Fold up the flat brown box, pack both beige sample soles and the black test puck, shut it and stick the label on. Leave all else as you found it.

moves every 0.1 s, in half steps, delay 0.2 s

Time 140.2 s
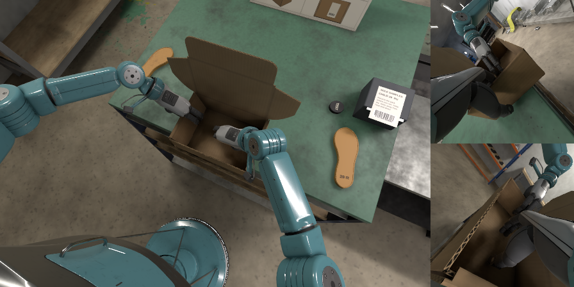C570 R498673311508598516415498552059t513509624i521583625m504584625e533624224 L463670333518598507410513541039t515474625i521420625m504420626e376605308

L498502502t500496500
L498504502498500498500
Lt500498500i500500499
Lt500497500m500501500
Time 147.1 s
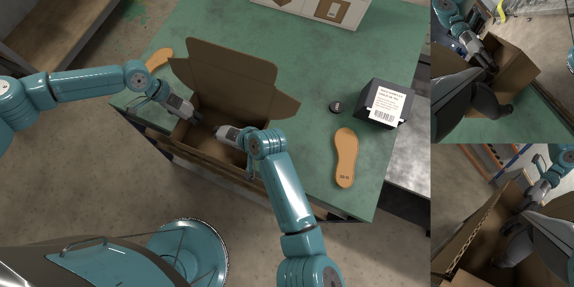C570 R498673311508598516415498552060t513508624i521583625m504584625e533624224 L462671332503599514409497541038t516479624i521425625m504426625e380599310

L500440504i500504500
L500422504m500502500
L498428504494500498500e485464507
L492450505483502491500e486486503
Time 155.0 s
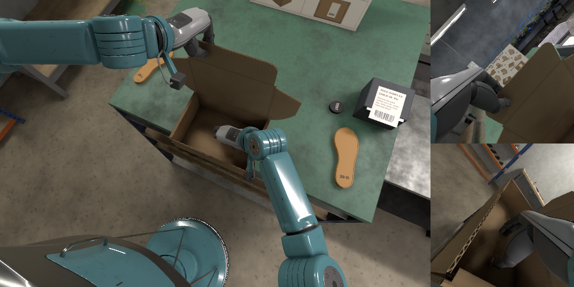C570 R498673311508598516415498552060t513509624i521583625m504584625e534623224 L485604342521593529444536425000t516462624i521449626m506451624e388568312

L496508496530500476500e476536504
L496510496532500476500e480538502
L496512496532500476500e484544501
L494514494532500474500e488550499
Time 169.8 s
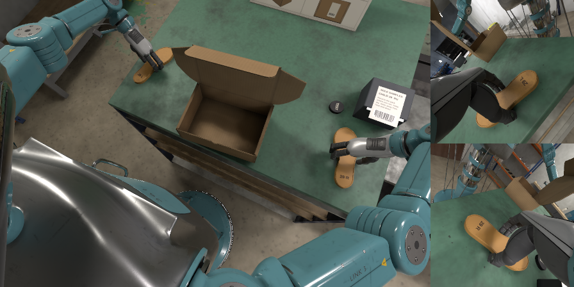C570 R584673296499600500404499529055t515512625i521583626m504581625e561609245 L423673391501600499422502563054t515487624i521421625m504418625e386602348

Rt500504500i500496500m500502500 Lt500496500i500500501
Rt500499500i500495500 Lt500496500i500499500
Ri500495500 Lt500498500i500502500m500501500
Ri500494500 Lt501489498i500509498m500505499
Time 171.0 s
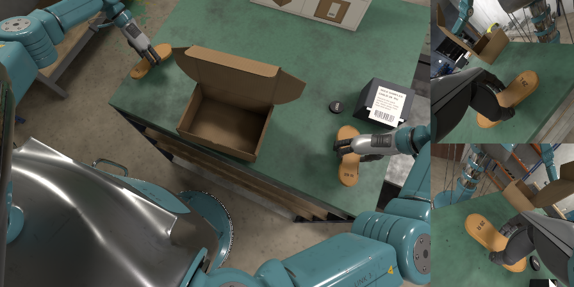C570 R584664296499600500404499529045t515516624i521573625m504579625e564606241 L423664391501600499422501563045t515482624i522425625m504420625e379596349

R498412498502508502500t502527494e518468471 L500414498498494500500
R494440498500520502500 L500448494498484500500
R485468493500530502500 L501478486498476498500
R471484490502536502500 L502494476500472498500
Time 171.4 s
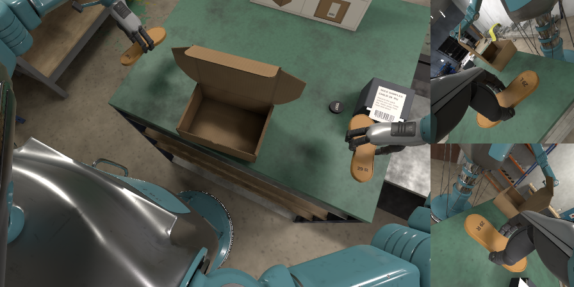C570 R583646296499600501406498535045t515516624i522572625m504578625e567601234 L424647391501600499419502558045t515482624i522425625m504420625e371587349

R459490483502538502500 L503498466500472498500
R449492480502540502500 L503498458500470498500
R441492481502540502500 L504500454498470498500
R437494483502540502500 L506500450498470498500
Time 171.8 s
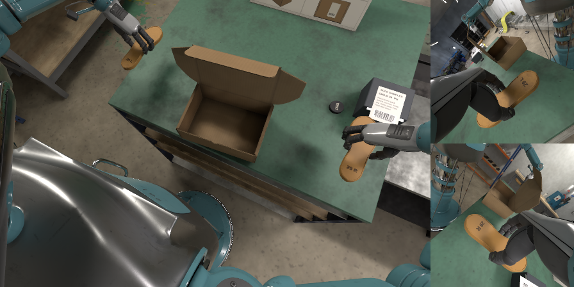C570 R575644293498600502419498559045t515516624i522572625m504578625e568600217 L424646384502600500408502540045t515482624i522425625m504420625e358586345

R435496485502538502500 L506500450500470498500
R433496487504538502500 L506500452500470498500
R434496493504540502500 L503500456498470498500e460484475
R440498499502540502500 L503500462498470498500
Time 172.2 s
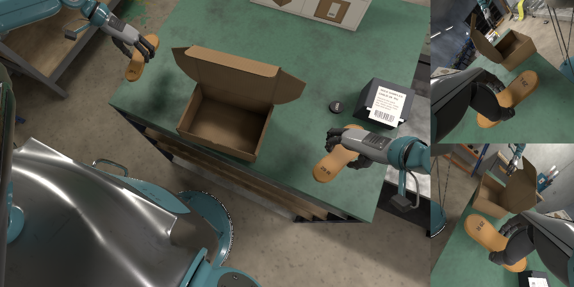C570 R562643290499600503439497579045t515516624i522572625m504578625e568590201 L425646374503600500402503519045t515482624i522425625m504420625e346585339

R435500511502538502500 L505500464500472500500
R420500522500538502500 L505500462500476500500
R405500533500538502500 L505498462500478498500
R401500540500538502500 L503500462498478498500
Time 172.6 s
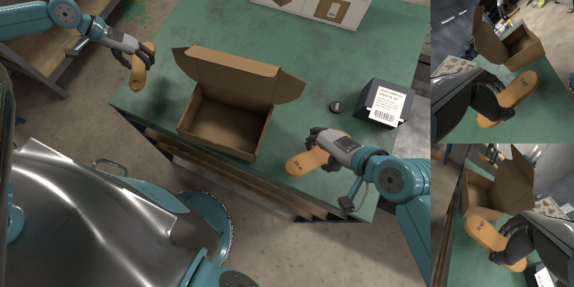C570 R547643292499600504464496593045t515516624i522572625m504578625e567585198 L426646366503600501400503499045t515482624i522425625m504420625e340582334

R400500546500540502500 L505502464498478498500t504474493
R402502553500540500500 L505502466500478500500
R403502557500540500500 L504502468500480500500
R403500557500538500500e445602640 L502500474498480498500
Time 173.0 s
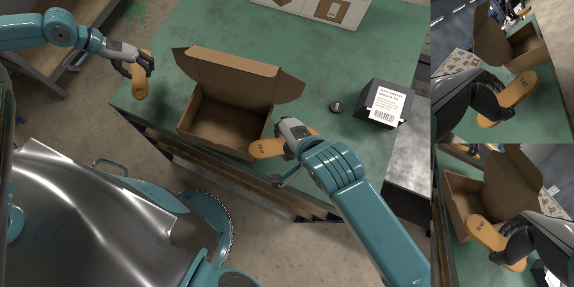C570 R526643301499600503491497600045t515516624i522572625m504578625e565607213 L427646358504600501402504483045t516482624i522425625m504420625e336582331

R403502557498538500500e431582645 L502500478498480498500
R403502559498536500500 L501500482500480498500
R405504561498534500500 L501502488500480500500
R409506565498534498500 L501502492500480500500t501474494m501508498
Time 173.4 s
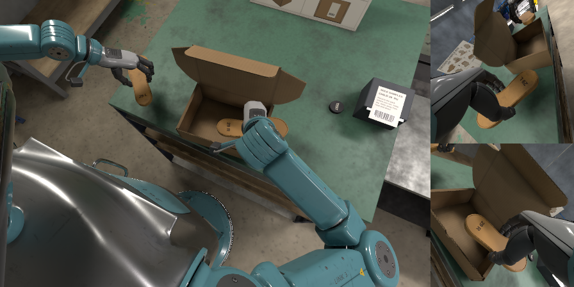C570 R506643313500600503519498598045t515516624i522572625m504578625e551626243 L428647354505600502405505468045t516482624i522425625m504420625e334582329

R432504551500524498500 L500502496500486500500
R466500523500510500500 L500500498
hold
hold
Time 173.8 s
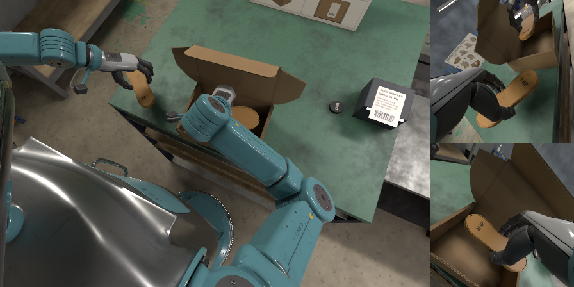C570 R492644323501600502536498593045t515516624i522572625m504578625e535630261 L428647353505600502409505459045t516482624i522425625m505420625e334583329

hold
hold
R509532519
R517562533
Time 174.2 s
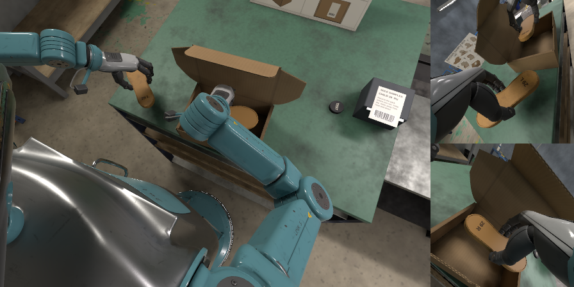C570 R492644323500600502535498593045t515516624i522572625m504578625e535630260 L428647352505600502409505459045t515482624i522425625m505420625e334583329

R518580529500502500500
R511580519e504514472
R503578508
R502572502
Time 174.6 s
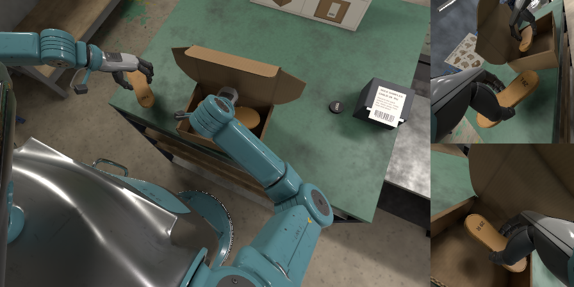C570 R495659329500600501536499593045t515516624i522572625m504578625e536633256 L428647352505600502409505459045t515482624i522425625m505420625e334583329

R500558498
R500540500
R500522500
hold
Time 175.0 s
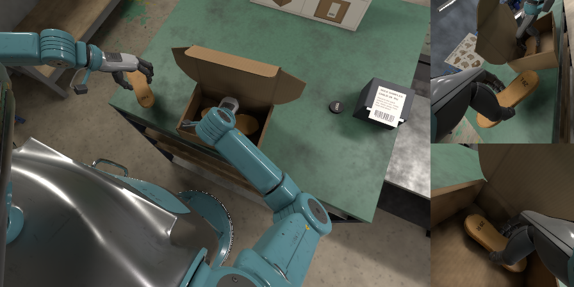C570 R495671329500600501536498593045t515516624i522572625m504578625e535636251 L428647352505600502409505459045t515482624i522425625m505420625e334583329

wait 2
Rt501514498i499491498m500496499
Rt501500500i500499500m500499500
Rt500499500i500501500m500501500
Rt500499500i500502500m500502500
Rt500499500i500502500m500503500
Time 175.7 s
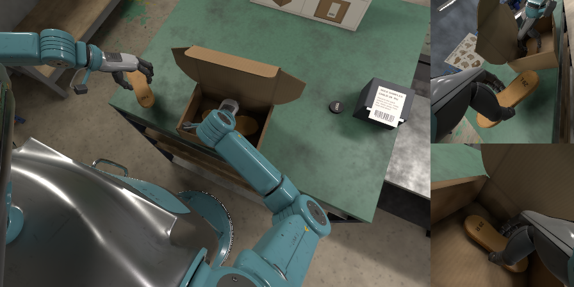C570 R495672329500600502536498593048t516513625i522573625m504579625e535636251 L428647352505600502409505459045t515482624i522425625m505420625e334583329

Rt500498500i500503500m500503500
Rt500495500i500509500m500505500
Rt500497500m500503500
Rm500501501 Lt503474494m499508498
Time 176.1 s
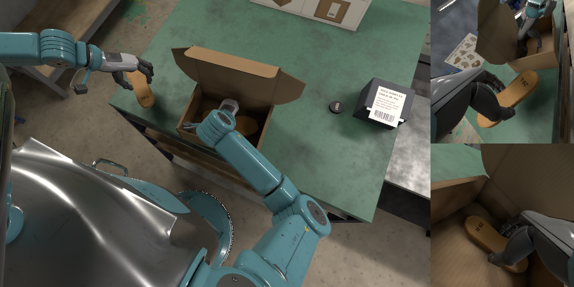C570 R495672329500600502536498593054t515511625i522578626m504583625e535636251 L428647352505600502409505459045t515482624i522425625m505420625e334583329

hold
hold
hold
R500466500
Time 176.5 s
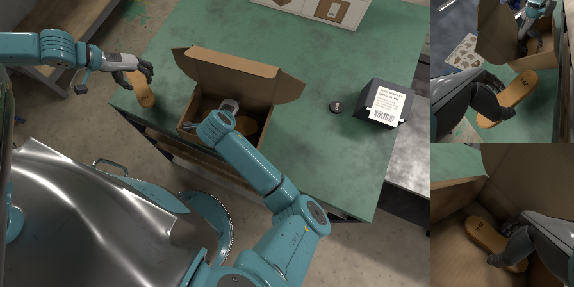C570 R495672329500600502536498593060t515509625i522584625m504584626e535636251 L428647352505600502409505459045t516482624i522425625m504420625e334583329

R498432498
R496410496e509476533
R495406488
R492406473500498500500 L500500500500498500500
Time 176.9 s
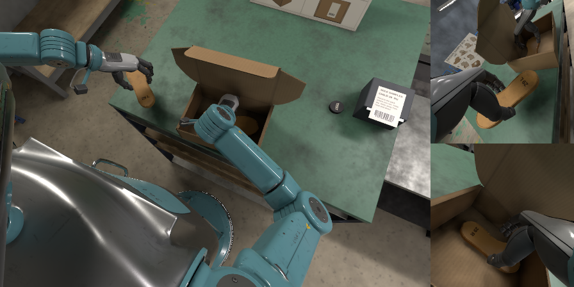C570 R495661328500600502536498593060t515509625i522584625m504584626e536633255 L428647352505600502409505459045t516482624i522425625m504420625e334583329

R491418461500494500500 L502500498500496500500
R512448455500480498500 L508500495500492500500
R538478453500468498500 L517498491500486500500
R568494449500464500500 L527498488500484500500
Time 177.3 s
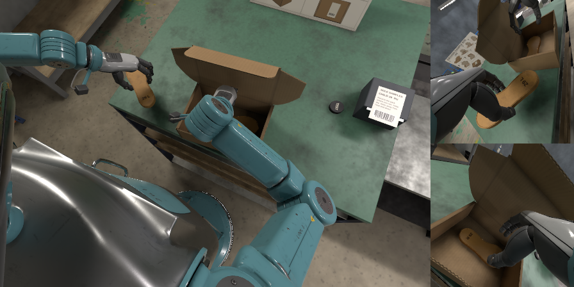C570 R494644321501600503530497595060t515509625i522584625m504584626e539630257 L428647352505600502410505456045t516482624i522425625m504420625e335583329

R589498445500466502500 L533496487500484500500
R597498443500470500500e588438370 L537498485500486502500
R597496445500472500500 L537498483500488502500
R598498447500474500500 L540498481500488500500
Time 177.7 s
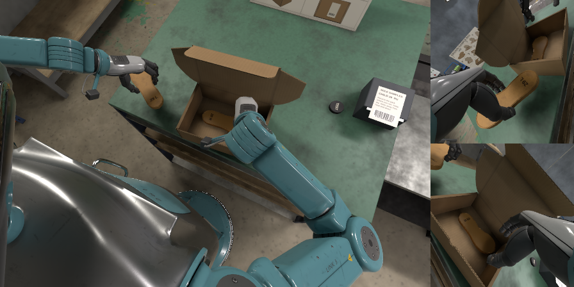C570 R511643310500600503506497600060t515509625i522584625m504584626e557621234 L435647349504600502416505447045t516482624i522425625m504420625e340585334

R600498450500474502500 L542498481500488500500e548510532
R600498450502472502500 L546498479500488500500e555510534
R600498452502472500500 L550498478500488500500e563510535
R598500453502470500500 L554498476500486500500e572518534
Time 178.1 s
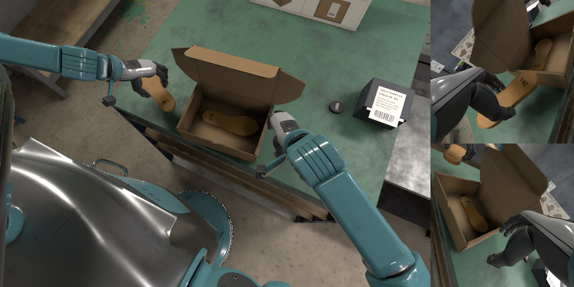C570 R532643299499600504485496599060t515509625i522584625m504584626e567600208 L444646345504600502421504439045t516482624i522425625m504420625e351588341

R593498459502468500500 L558496474500484502500e584520533
R584500476502476500500 L569496469500480502500e602522532
R570504497500488500500 L577496466500476502500e620524525
R566516531496502500500 L581498464500472500500e627524516
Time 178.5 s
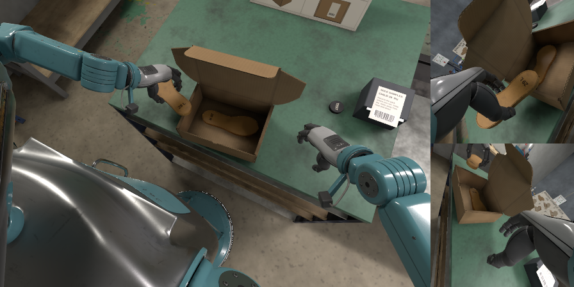C570 R551642291498600505466495594060t515509625i522584625m504584626e567582197 L456646340503600502429504430045t516482624i522425625m504420625e369592348

R565524563496512500500 L579496466500472500500e626520504
R564528583496516498500 L571496469500476500500t501474493m501507498e613516495
R557530591496514498500 L562496471498478500500e595514489
R551530594498512498500 L556498474498480500500e583512484
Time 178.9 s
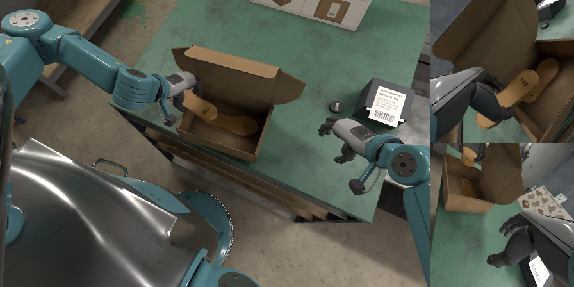C570 R565647302498600503471497596060t515509625i522584625m504584626e568597207 L473645333502600502444503417045t516482624i522425625m504420625e395596349

R549528598498512498500 L552498476500484500500
R546528600498512498500 L550498476500484500500
R544528600498510498500 L550498478500484500500
R542530602498510496500 L548496480500486500500
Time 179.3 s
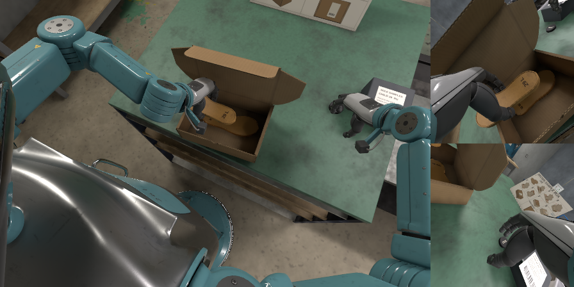C570 R576653322498600501479498598060t515509625i522584625m504584626e565608230 L484645327501600502455502411045t515482624i522425625m505420625e411599345

R537528595498510496500 L544496479500488500500
R521516562 L527498486500492500500
L510500495
hold
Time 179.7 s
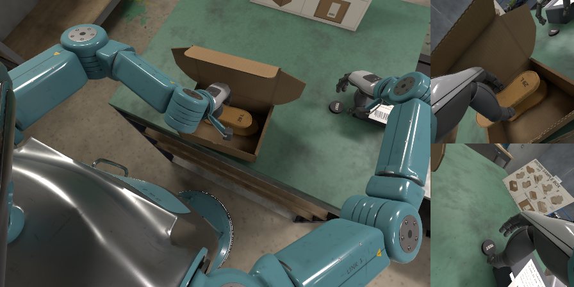C570 R584658340499600500485500599060t515509625i522584625m504584626e559608253 L493644323501600501464501407045t515482624i522425625m505420625e422600340

R498500500
R500502502 L500506504
R500508502 L507530519e496504502
R498516504 L512556531500498500500e492514499
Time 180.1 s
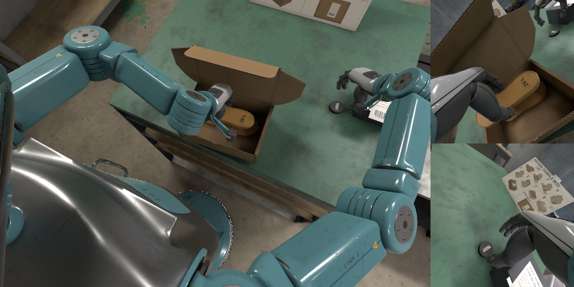C570 R584658340500600500485500599060t515509625i522584625m504584626e558608253 L493645323501600501464502407045t515482624i522425625m505420625e422600340

R498528502 L510570529t503474494i498518496m500508499e492526493
R498538502 L507574519e493532489
R500548500 L503570508e495530490
R500552500 L502560504
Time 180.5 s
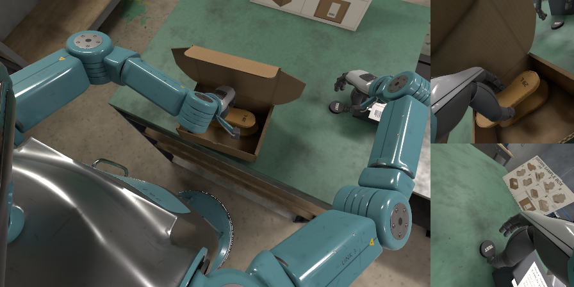C570 R584664340500600500485500599060t515509625i522584625m504584626e557610254 L495658329501600501465501406045t515482624i521425625m505420625e421605339

R500546498 L500546500
R500534500 L500530500500500500500
R500518500 L500514500
hold
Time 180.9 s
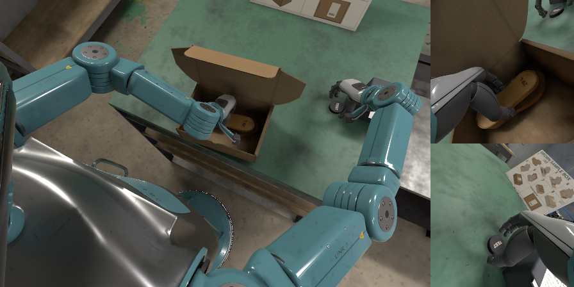C570 R584673340500600500485500599060t515509625i522584625m504584626e554612257 L495668329501600501465502406045t515482624i520425625m505420625e420609337

hold
Rm500501500
Rt500503500i499497500m500497500 Lt502480496i500514497m500506499
Rt500506500i499495500m500495500 Lt501493499i500505499m500502499
Rt500505500 Lt500501500i500499500m500499500
Rt500504500i500495500m500495500 Lt500501500
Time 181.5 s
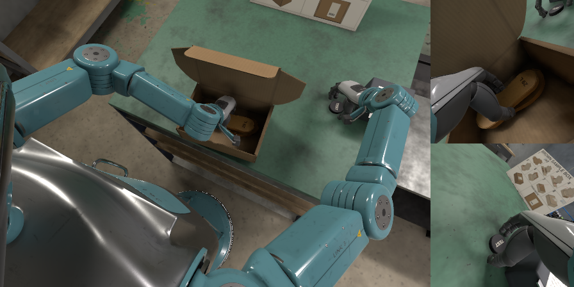C570 R583674340500600500485500599055t515512625i521582625m504582625e554613257 L495669329501600501465502406046t516483624i521425625m505420625e420610337

Rt500504500i500495500m500495500 Lt500501500i500498500m500498500
Ri500495500m500495500 Lt500502500i500498500m500497500
Rt500504500i500495500m500495500 Lt500506500i500494500m500494500
Rt500504500i500495500m500495500 L500500500t500507500i500494500
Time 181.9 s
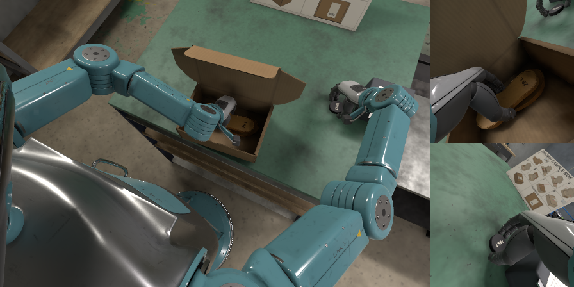C570 R583674340500600500485500599045t515516625i521576626m504576625e554613257 L495669329501600501465502406050t516485624i521422625m505418625e420610337

Rt500505500i500495500m500495500 Lt500504500m500498500
Rt499500500i500494500m500495500 Lm500502500
Rt500505499i500497499m500499499
Rt500512498i500494499m500497499
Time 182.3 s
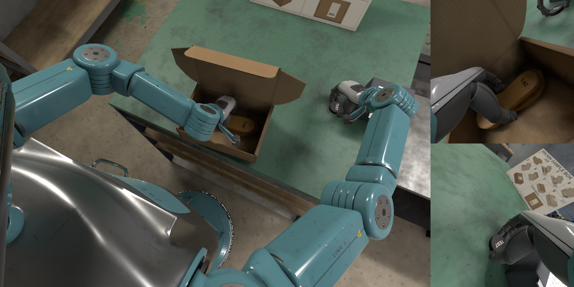C570 R583673340500600500485500599039t515517625i521572626m504571626e554612257 L495669329501600501465502406061t515491624i521416625m505414625e420610337

Rt502520496i500491497m500496498
Rt502520496i500489497m500495498
Rt502520496i500487497m500493498
Rt501514498i500491499m500494499
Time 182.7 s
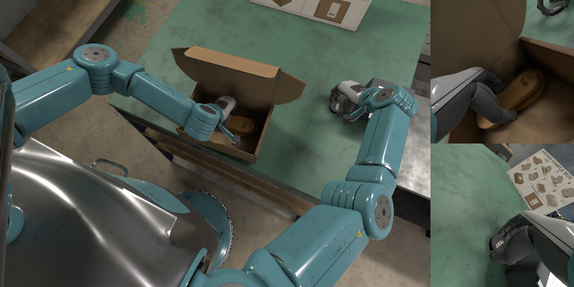C570 R583674340500600500485500599037t515519624i521571625m504571625e554613257 L495669329501600501465502406060t515491624i521416625m505416625e420610337

hold
hold
Rt501516497i499490498
R500498500t502519496i499489497m501494498 L500496500
R500488500t502520496i499488497m501493498 L500472500
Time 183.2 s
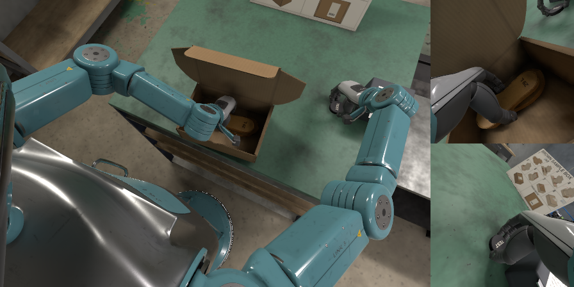C570 R583674340500600500485500599037t515519625i521570626m504571626e554613257 L495669329501600501465502406060t515491624i521416625m505416625e420610337

R500472500t501515497i500492498m501495498 L500444500
R498448496 L498426496e505464514
R495428492 L495422492e507460515
R486414479e536476451 L493426481
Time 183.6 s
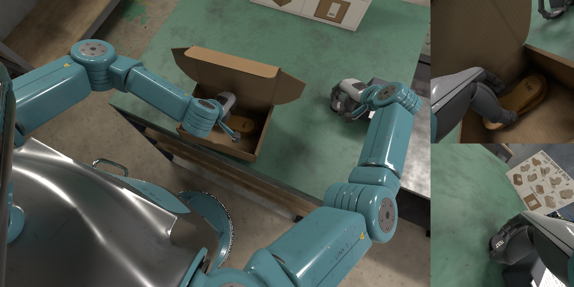C570 R583668340500600500485500599037t515519624i521571626m505571625e556611254 L495659329501600501465502407060t515491624i521416625m505416625e421605339

R477408464t502516497i499490498 L490434473
R468422451500496502500t502518496i499489497m500493498 L484454477500508500500
R460444445502490502500t502520496i499488497 L475476492500516500500
R456466442502484502500 L451492514500526500500
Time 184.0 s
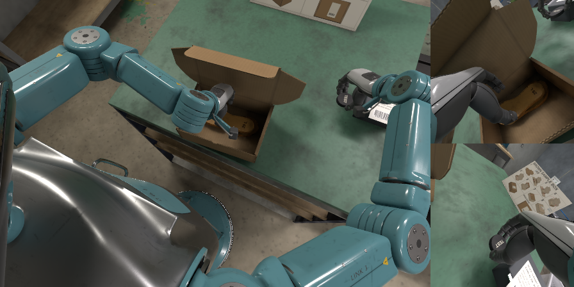C570 R579650333500600500484500599037t516519624i521571625m505571625e563607242 L493646324502600502463502407060t515491624i521416625m505416625e421599341

R457480440502480502500 L427500532502532500500
R460488445502480502500 L409504541502532500500e370482540
R462492449500482502500 L400504544500530500500e357478529
R464494453500484502500 L398506546500526500500e348478514
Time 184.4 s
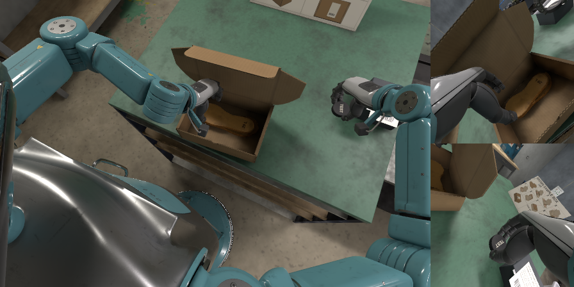C570 R570645321500600502472498596037t516519624i521571625m504571625e566606228 L479645330502600503444503417060t515491624i521416625m505416625e402597348

R465496457500486502500 L398506546500524500500e348474498
R465496459502486502500 L398504546500524500500
R465496459502486502500t502514498i499491498m500495499 L398504546500524500500
R463494459502484502500 L396506546500526500500
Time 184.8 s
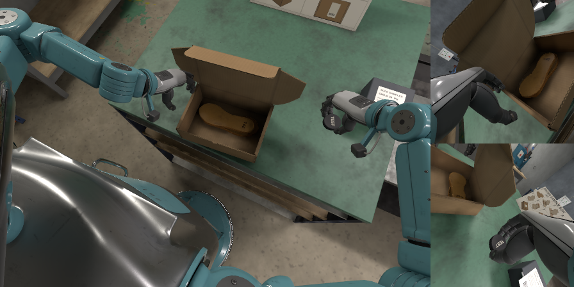C570 R562643312499600503462497592037t516519624i521571625m504571625e567603219 L457646339503600503429504429060t515491624i521416625m505416625e370592348

R459496461500484502500 L398506546500528500500
R453498464502482502500 L404504543500532500500
R448498468502480502500 L417504538500534500500
R444500476500474500500 L448502526500528498500
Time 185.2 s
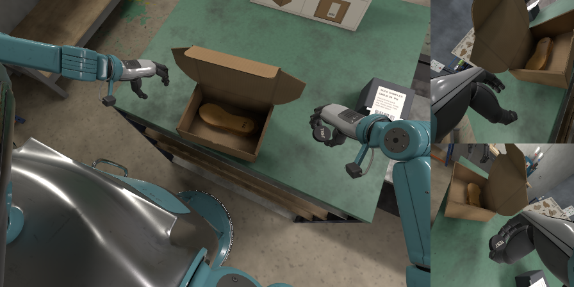C570 R554642304498600504451495587037t516519625i521571625m504571625e568600211 L436647349504600502416504446060t515491624i521416625m505416625e342586335

R437500487500470500500 L477500512500518498500
R424502500498466498500 L494500506502510500500
R411502507498462498500
R401502514498462498500
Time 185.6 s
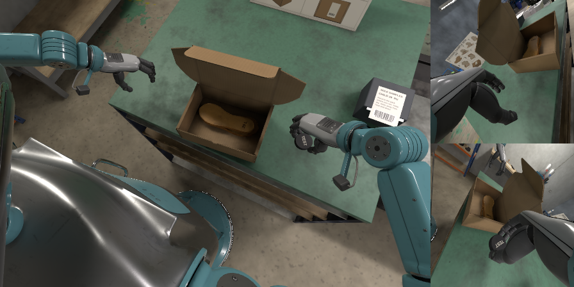C570 R540643300498600504434496575037t516519625i521571625m504571625e567601212 L429647352505600502409506459060t515491624i521416625m505416625e335583329

R394504520498464498500
R392504526498468498500t500515497e481538585
R391504530498468498500
R391506532500470498500
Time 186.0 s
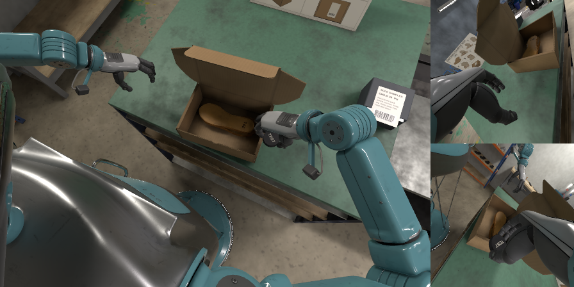C570 R518643304499600502417498555037t516519625i521571625m504571625e564610227 L429647352505600502409505459060t515491624i521416625m505416625e335583329

R399506532500472498500
R438504521
R477500508500494500500
hold
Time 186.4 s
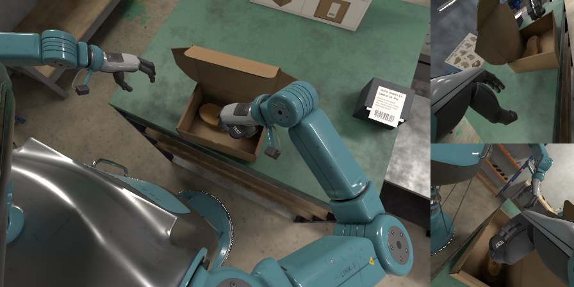C570 R499644310501600502408500539037t516519625i521571625m504571626e557616245 L429647352505600502409505459060t515491624i521416625m505416625e335583329

hold
hold
hold
R502536500
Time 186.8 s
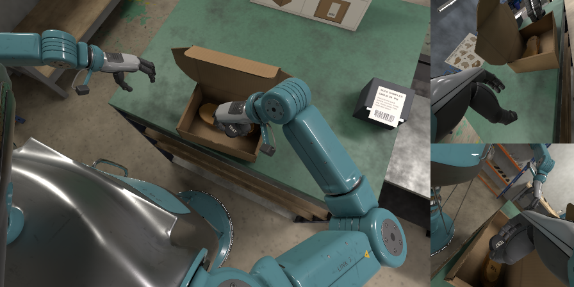C570 R498644310501600502408500538037t516519625i521571625m504571626e557616245 L429647352505600502409505459060t515491624i521416625m505416625e335583329

R504570502
R502584502
R500580502t501516497i500490498m500494498
R500574500i500491498m500495498
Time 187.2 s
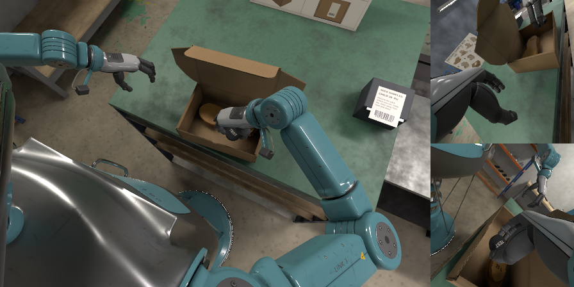C570 R499656311500600502408500538037t516519625i521571625m504571626e556620242 L429647352505600502409505459060t515491624i521416625m505416625e335583329

R500568500
R500554500t500514497
R500538500
R500520500
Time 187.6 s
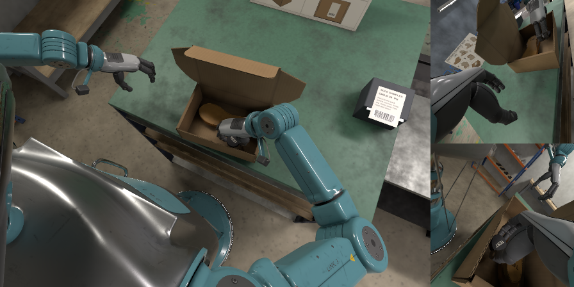C570 R499670311500600502408500538037t516519625i521571625m504571625e553625240 L429647352505600502409505459060t515491624i521416625m505416625e335583329

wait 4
Rt501511498i500494499m500496499
Rt500504500i500498500m500499500
Rt500499500i500501500m500501500
Rt500499500i500501500m500501500
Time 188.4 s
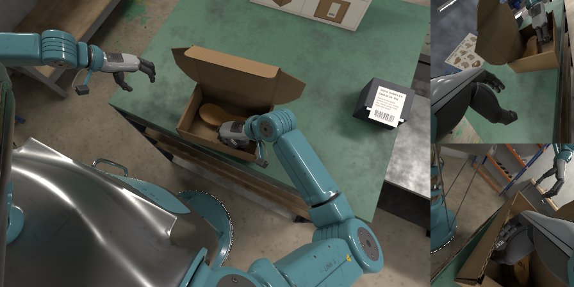C570 R499672311500600502408500538040t515517624i521572626m504572625e552626239 L429647352505600502409505459060t515491624i521416625m505416625e335583329

Rt500498500i500502500m500502500
Rt500498500i500502500m500503500
Rt500495500i500507500m500507500
Rt500496500i500507500m500507500
Rt500498500
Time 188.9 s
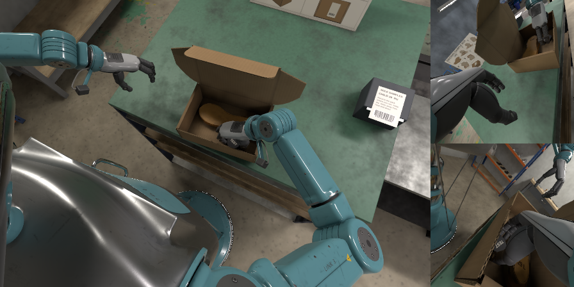C570 R499672311500600502408500538045t515515624i521575626m504575625e552626239 L429647352505600502409505459060t515491624i521416625m505416625e335583329

hold
Rt500501500
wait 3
Le500510498
Le496520494
